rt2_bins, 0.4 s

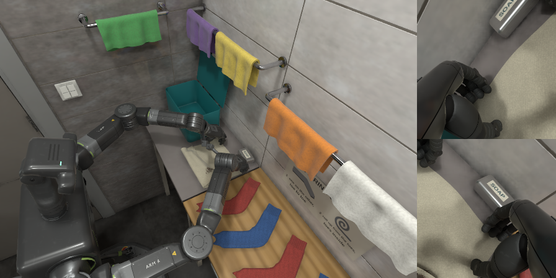R 696 54 858, -4 12 -99, 95 31 0, 44, tips 15 17 124, 21 76 125, 4 76 125, -13 77 122, -28 79 109. L 700 239 857, 3 19 -98, -99 17 0, 44, tips 15 -18 124, 21 -77 125, 4 -76 125, -13 -77 122, -28 -79 110. Base. Camera 310 -476 1755, 30 61 -73, 90 -44 0

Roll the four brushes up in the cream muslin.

0 128 129 125 128 128 128 138 128 128 128 128 128 128 128 128 128 128 128 128 128 128 128 128 129 125 128 128 128 138 128 128 128 128 128 128 128 128 128 128 128 128 128 128 128 128 128 128
